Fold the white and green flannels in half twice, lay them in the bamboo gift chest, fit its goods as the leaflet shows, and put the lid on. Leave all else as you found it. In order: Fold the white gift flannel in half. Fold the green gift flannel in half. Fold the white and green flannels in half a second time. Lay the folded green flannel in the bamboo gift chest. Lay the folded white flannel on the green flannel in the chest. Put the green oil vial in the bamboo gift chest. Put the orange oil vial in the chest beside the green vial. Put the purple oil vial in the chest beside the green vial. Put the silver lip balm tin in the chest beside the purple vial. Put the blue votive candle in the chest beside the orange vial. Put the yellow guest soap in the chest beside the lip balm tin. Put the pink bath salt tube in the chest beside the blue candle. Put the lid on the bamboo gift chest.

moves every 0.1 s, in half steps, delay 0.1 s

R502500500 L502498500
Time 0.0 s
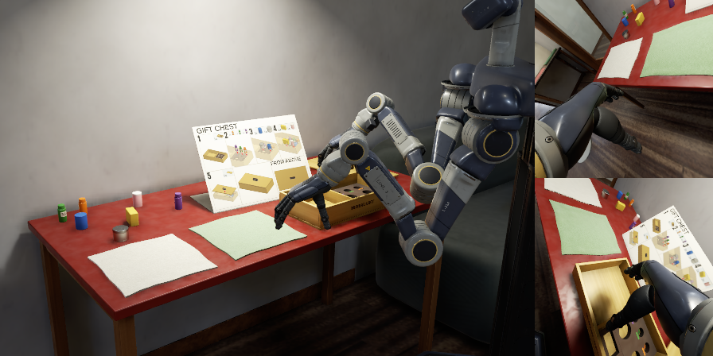C518 R555632673500600500402500517096t515488623i521606624m504606625r487607622l472604602e609625616 L519636571500600500598500483096t515512623i521394624m504394625r487393622l472396602e591645562

R502494502 L502494500
R502482502e498482500 L502482502e500482500
R502470500e502470500 L502470502e502470500
R502472500e504472500 L502470502e504470500
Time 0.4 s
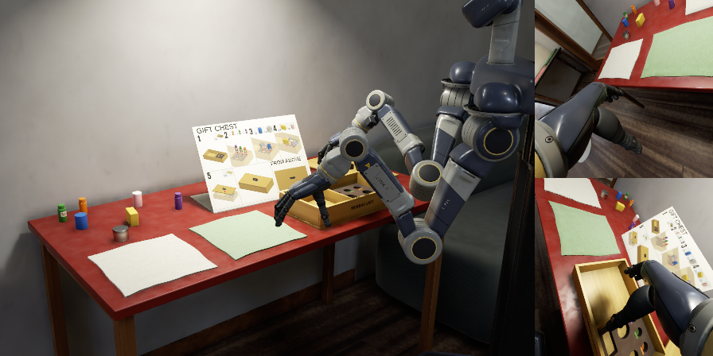C518 R555629673500600500402500517096t515488623i521606624m504606625r487607622l472604602e609623616 L519633571500600500598500483096t515512623i521394624m504394625r487393622l472396602e591643562

R504486502 L504484500e502484500
R502496502 L502496500
hold
hold
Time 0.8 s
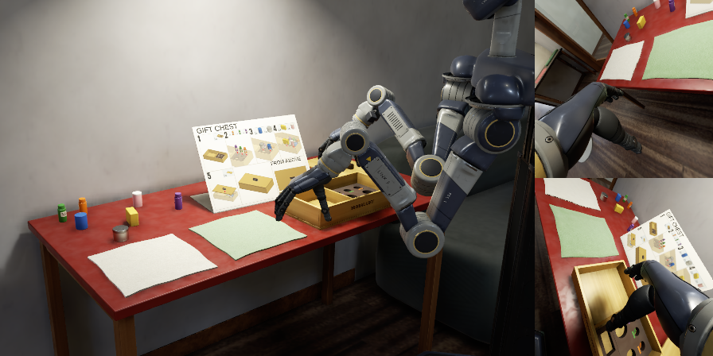C518 R555627673500600500402500517096t515488623i521606624m504606625r487607622l472604602e609619616 L519630570500600500598500483096t515512623i521394624m504394625r487393622l472396602e591639562

hold
R494514478
R482532456
R474544440
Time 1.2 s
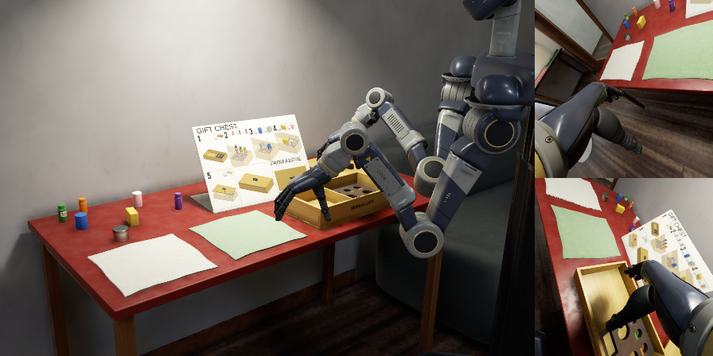C518 R553629670500600500402500517096t515488623i521606624m504606625r487607622l472604602e611620616 L519630571500600500598500483096t515512623i521394624m504394625r487393622l472396602e591639562

R471548432
R472548434e557514490
R474544440e543508492
R479534452e532506497
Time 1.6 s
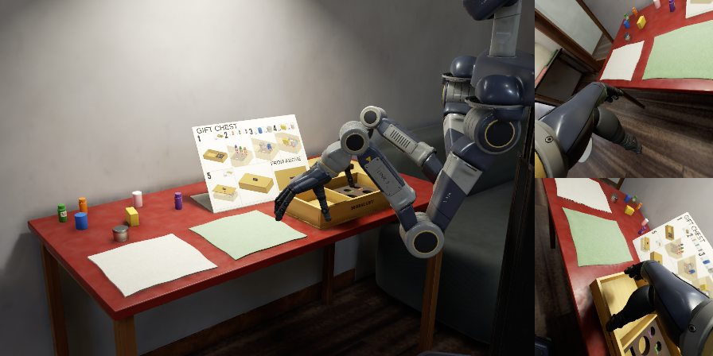C518 R546641654501600500402501517096t515488623i521606624m504606625r487607622l472604602e628625613 L519630570500600500598500483096t515512623i521394624m504394625r487393622l472396602e591639562

R484524463e520504500
R494514480e510502499
hold
hold
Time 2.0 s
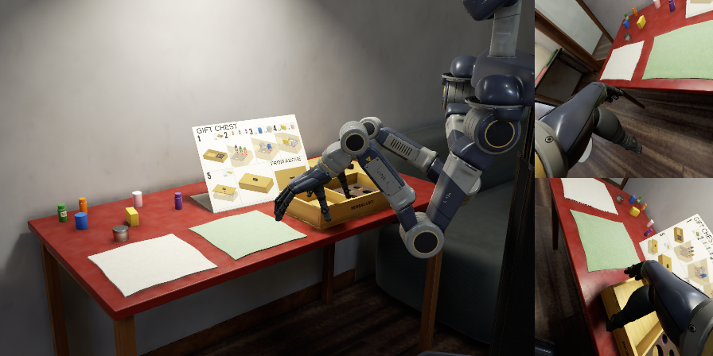C518 R544645648500600500402500517096t515488623i521606624m504606625r487607622l472604602e631626613 L519630570500600500598500483096t515512623i521394624m504394625r487393622l472396602e591639562

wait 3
R502498502
hold
R502498502
hold
hold
B501501499
B502506496
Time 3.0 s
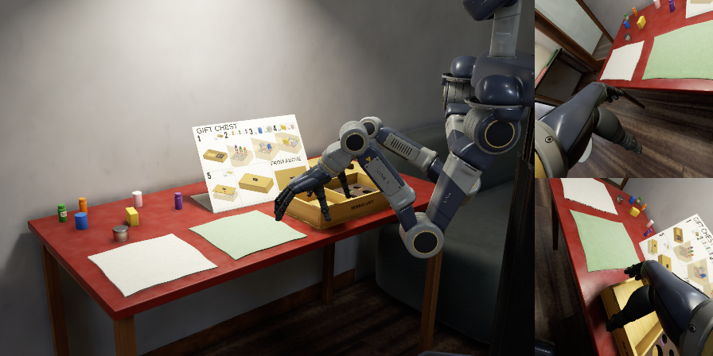C518 R544644649500600500402500517096t515488623i521606624m504606625r487607622l472604602e630626613 L519630571500600500598500482096t515512623i521394624m504394625r487393622l472396602e591639561

B504512492
B507519487
B509525483
B511531479
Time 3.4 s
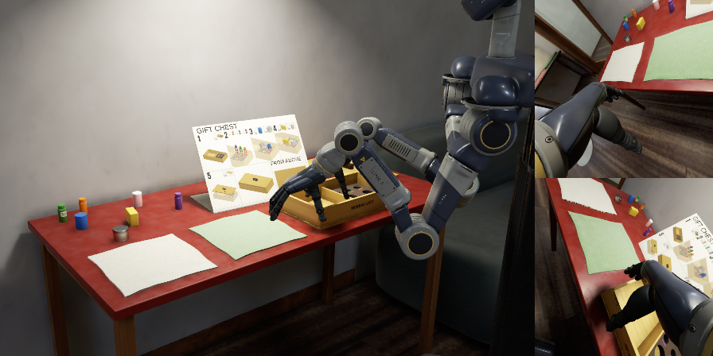C518 R542644647500600500402500520096t515488623i521606624m504606625r487607622l472604602e628626609 L515630569500600500598500480096t515512623i521394624m504394625r487393622l472396602e587639559

B514536475
B516541471
B517546468
B519550465
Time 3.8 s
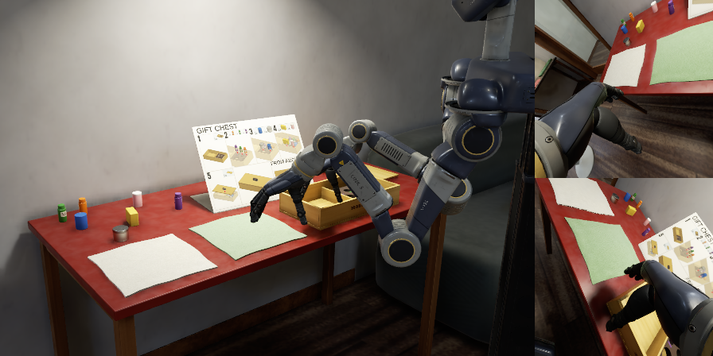C518 R535644639500600500405500530096t515488623i521606624m504606625r487607622l472604602e616626592 L500630565500600500595500470096t515512623i521394624m504394625r487393622l472396602e570639546

B521554462
B523557460
B524560458
B524562457
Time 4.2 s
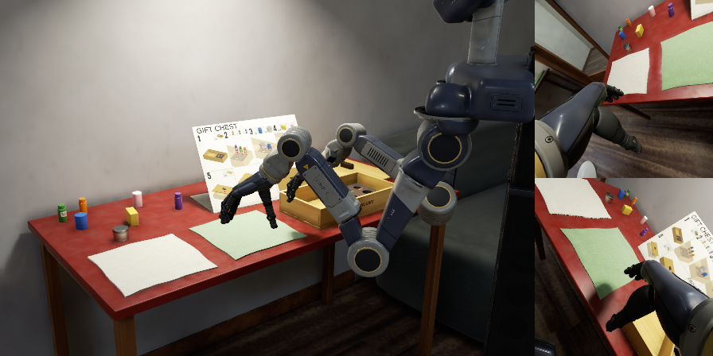C518 R524644631500600500409500541096t515488623i521606624m504606625r487607622l472604602e599626574 L481630561500600500591500459096t515512623i521394624m504394625r487393622l472396602e548639534

B525564455
R504498500 B526565454
B526566454
B526566455
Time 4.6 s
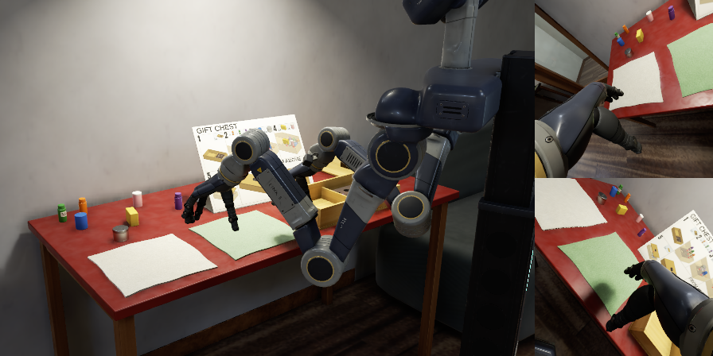C518 R513644623500600500415500552096t515488623i521606624m504606625r487607622l472604602e584626561 L462630560500600500585500448096t515512623i521394624m504394625r487393622l472396602e529639526

B526565455
B525563456
B524561457
B523559459
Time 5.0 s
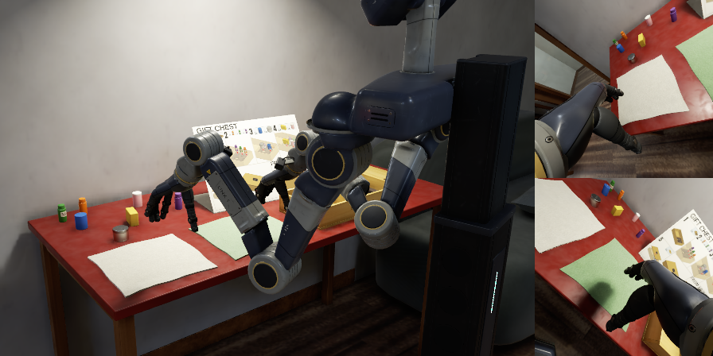C518 R499644617500600500423500564096t515488623i521606624m504606625r487607622l472604602e560626545 L440630561500600500577500436096t515512623i521394624m504394625r487393622l472396602e501639519

B522556461
B521552463
B519548466
B516544470
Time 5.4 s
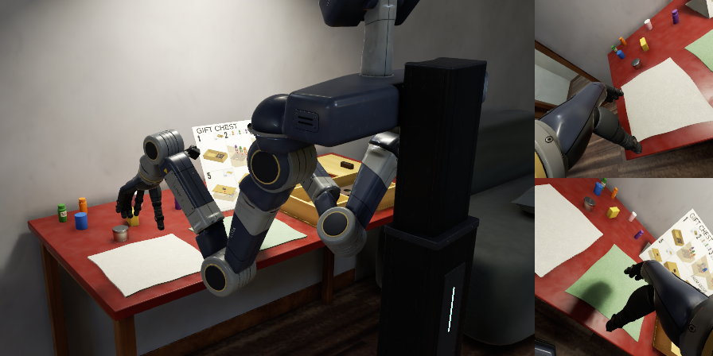C518 R486644613500600500432500573096t515488623i521606624m504606625r487607622l472604602e534626532 L419630565501600500568500427096t515512623i521394624m504394625r487393622l472396602e471639515

B514539473
B513533477
B510527481
B508522485
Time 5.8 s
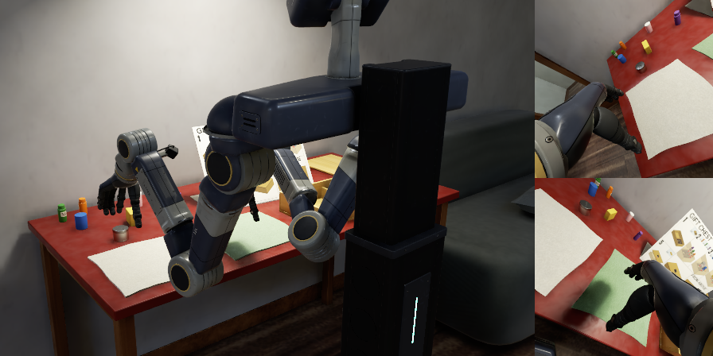C518 R479644611500600500437500578096t515488623i521606624m504606625r487607622l472604602e523626528 L409630568500600500563500422096t515512623i521394624m504394625r487393622l472396602e459639515

B506516489
B503509493
hold
hold
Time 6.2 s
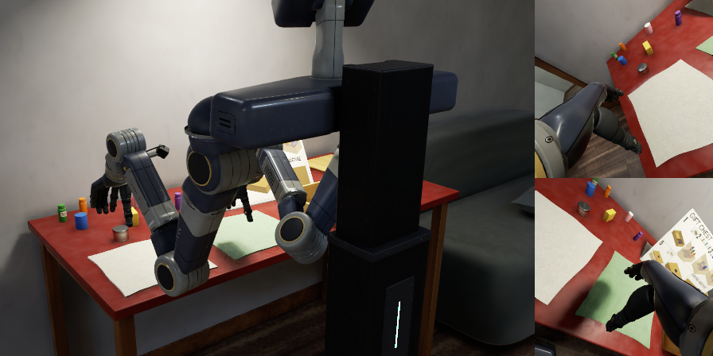C518 R476644611500600500439500579096t515488623i521606624m504606625r487607622l472604602e516626526 L405630570501600500561500421096t515512623i521394624m504394625r487393622l472396602e452639515

hold
hold
hold
hold
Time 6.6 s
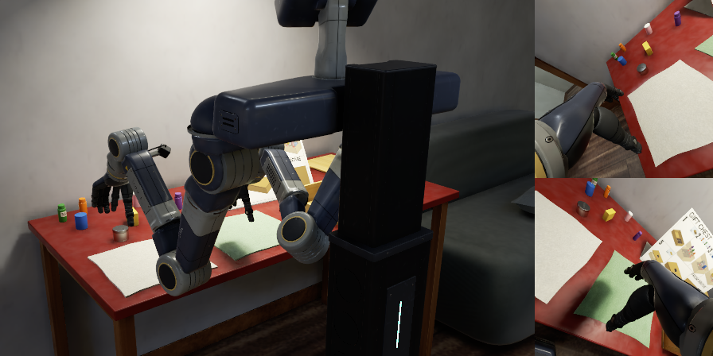C518 R476644611500600500439500579096t515488623i521606624m504606625r487607622l472604602e516626526 L405630570500600500561500421096t515512623i521394624m504394625r487393622l472396602e452639515

hold
hold
R488508479500498502500t500505501i500496501m500495500r500495500l500497502 L510526481502504502500t500495501i500504501m500505500r500505500l500503502
R472520459502494502500t500512501i500488501m500488500r500488500l500491505 L518554462502510502500t500489501i500512501m500512500r500512500l500509505
R460526442504492502500t500511501i500487501m500488500r500488500 L523570450504514504500t500489501i500513501m500512500r500512500
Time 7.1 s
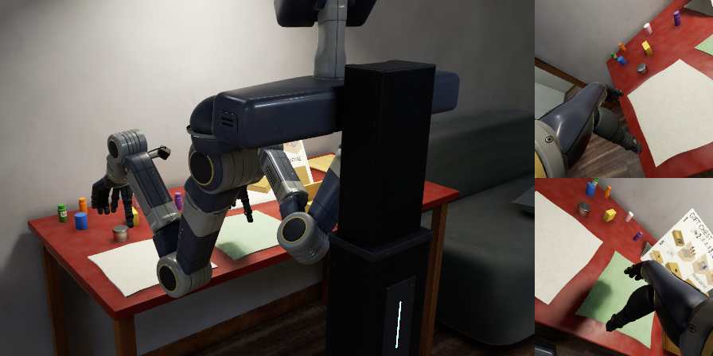C518 R475645610500600500439500579096t515489623i521605625m504605625r487606622l472604603e517626525 L406633569500600500560500420096t515511623i521395625m504395625r487394622l472396603e454641513

R453530434502492504500t500511500i500489500m500488500r500489500l501491504 L525580445504514504500t500489500i500511500m500512500r500511500l501509504
R453532432502492504500t500508501i500498500m500498500r500495500e541506470 L525582445504514504500t500491501i500503500m500502500
R453532434502492504500t500503500i500498500m500498500l500499500e536502472 L523576450504514504500t500497500i500502500m500502500r500503500l500501500
R456530438502492504500t500508500i500496500m500498500r500499500l500499501e530504479 L519564464502510502500t500492500i500504500m500502500r500501500l500501501
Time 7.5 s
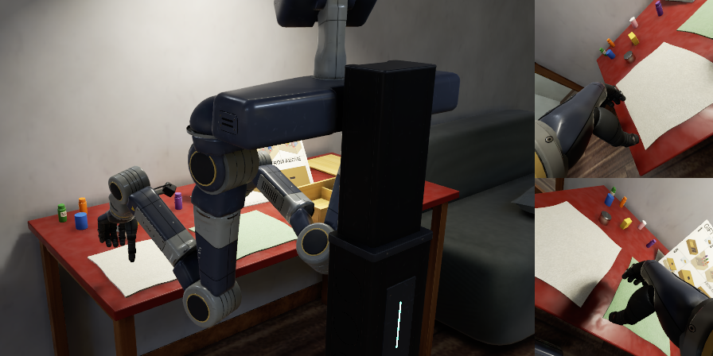C518 R463653594497600502433496575073t515504625i521591626m504592625r488591622l473593608e529629517 L411652556498600504549505413072t515496625i521409626m504408625r488409622l473407608e476647493

R463528445502492502500t501516499i500491500m500494500e525504488 L510548479t500484499i500509500m500506500r500501500
R474528462502494502500t500501500i500499500m500499500r500499500e522506494 L505526491500502500500t500499500i500501500m500501500
R486530479t500494500i500503500m500499500 Lt500506500i500497500m499500500
R495520490m500501500 L504500500m500499500
